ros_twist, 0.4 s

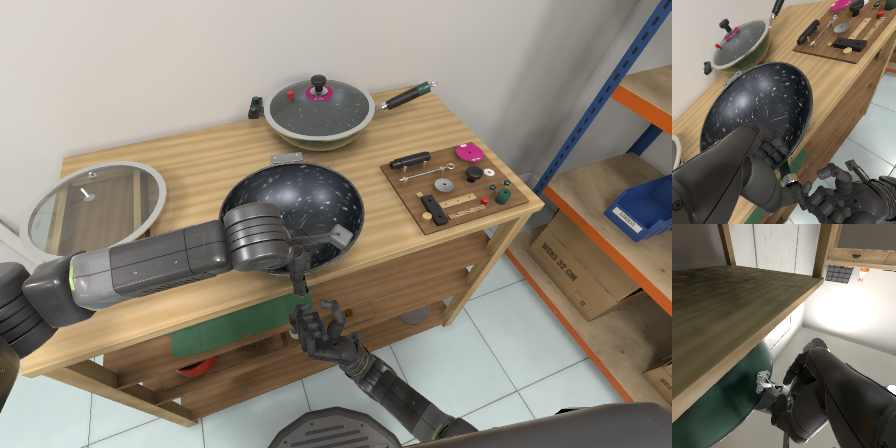R 339 -20 42, 55 0 83, 1 100 0, 6, tips 18 32 107, 18 62 108, 7 43 74, -10 40 66, -21 38 60. L 367 -3 90, -23 -7 -97, -96 17 22, 43, tips 15 -17 125, 21 -77 125, 4 -72 126, -12 -72 122, -27 -71 109. Base. Head -10 52. Camera 65 -12 631, 60 -11 -79, -17 -98 0

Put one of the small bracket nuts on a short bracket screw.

right_twist: {linear: {x: -0.027, y: -0.248, z: 0.028}, angular: {x: 0.00, y: 0.00, z: 0.00}}
right_gripper: {position: 0.007}
right_thumb: {thumb_x: 0.000, thumb_y: 0.000, thumb_z: 0.000}
right_index: {index_x: 0.000, index_y: 0.000, index_z: 0.000}
right_middle: {middle_x: 0.000, middle_y: 0.000, middle_z: 0.000}
right_ring: {ring_x: 0.000, ring_y: 0.000, ring_z: 0.000}
right_little: {little_x: 0.000, little_y: 0.000, little_z: 0.000}
left_twist: {linear: {x: 0.000, y: -0.001, z: 0.000}, angular: {x: 0.00, y: 0.00, z: 0.00}}
left_gripper: {position: 0.028}
left_thumb: {thumb_x: 0.000, thumb_y: 0.000, thumb_z: 0.000}
left_index: {index_x: 0.000, index_y: 0.000, index_z: 0.000}
left_middle: {middle_x: 0.000, middle_y: 0.000, middle_z: 0.000}
left_ring: {ring_x: 0.000, ring_y: 0.000, ring_z: 0.000}
left_little: {little_x: 0.000, little_y: 0.000, little_z: 0.000}
cmd_vel: {linear: {x: 0.000, y: 0.000}, angular: {z: 0.000}}
head: {pan: 0.00, tilt: 0.00}
